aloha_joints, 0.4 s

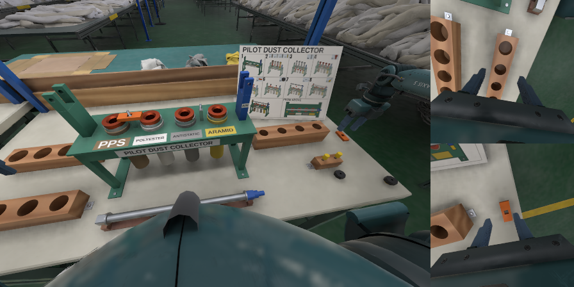R joints 103 68 -121 53 -74 79 -13, 451 -622 54, -1 1 -100, -9 -100 -1, 47. L joints 119 95 -103 120 -84 105 -64, 316 430 164, 1 0 -100, -100 0 -1, 70. Torso joints 265. Base. Head -10 48. Camera 107 -13 450, 66 -11 -75, -17 -99 0
[2.083, 1.659, -1.803, 2.095, -1.470, 1.825, -1.119, 0.64, 1.795, 1.194, -2.107, 0.919, -1.298, 1.372, -0.233, 0.43, 0.265, 0.000, 0.000, 0.000, -0.167, 0.842]

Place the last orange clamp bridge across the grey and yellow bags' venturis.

[2.083, 1.658, -1.803, 2.094, -1.470, 1.825, -1.119, 0.64, 1.751, 1.176, -2.104, 0.861, -1.276, 1.347, -0.261, 0.43, 0.265, 0.000, 0.000, 0.000, -0.167, 0.842]
